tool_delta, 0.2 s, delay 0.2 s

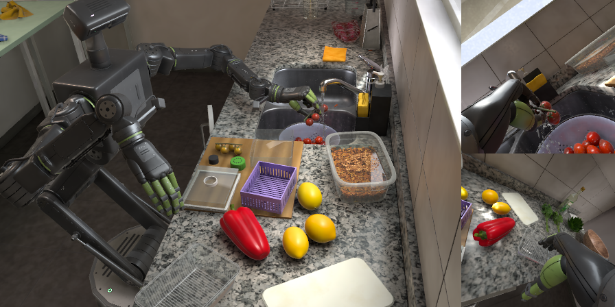R -211 673 810, 0 100 0, 68 0 -73, 96, tips 15 -12 123, 21 106 124, 4 106 125, -13 107 122, -28 104 102. L 221 826 1370, 67 67 -32, -60 75 29, 5, tips 15 -32 124, 16 -59 125, 7 -44 66, -10 -42 58, -21 -41 52. Base. Camera 859, -5 58 82, 100 8 0

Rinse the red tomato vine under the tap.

R500500500 L500500500500500500495t501493498i501507498m500500500r500500500l500500500 B500500500
